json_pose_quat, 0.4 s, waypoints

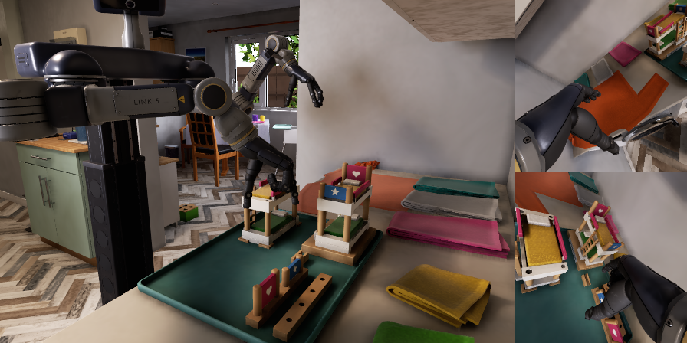R 556 -106 148, 1 -1 -100, 72 69 0, 59, tips 15 -3 125, 15 97 126, 6 44 74, -10 40 66, -22 39 59. L 350 454 311, 0 0 -100, -100 0 0, 96, tips 15 12 123, 21 -106 124, 4 -106 125, -13 -107 122, -28 -104 102. Base. Camera 888 -669 374, -53 81 -25, 84 54 -1
{"right": {"position": [0.556, -0.106, 0.148], "rotation": [0.006, 0.391, 0.920, -0.002], "gripper": 0.059, "thumb": [0.015, -0.003, 0.125], "index": [0.015, 0.097, 0.126], "middle": [0.006, 0.044, 0.074], "ring": [-0.010, 0.040, 0.066], "little": [-0.022, 0.039, 0.059]}, "left": {"position": [0.350, 0.454, 0.311], "rotation": [0.001, 0.708, -0.707, -0.001], "gripper": 0.096, "thumb": [0.015, 0.012, 0.123], "index": [0.021, -0.106, 0.124], "middle": [0.004, -0.106, 0.125], "ring": [-0.013, -0.107, 0.122], "little": [-0.028, -0.104, 0.102]}, "base": [0.000, 0.000, 0.000]}

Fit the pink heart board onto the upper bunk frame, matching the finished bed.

{"right": {"position": [0.597, -0.183, 0.134], "rotation": [0.005, 0.174, 0.985, -0.002], "little": [-0.021, 0.039, 0.059]}}
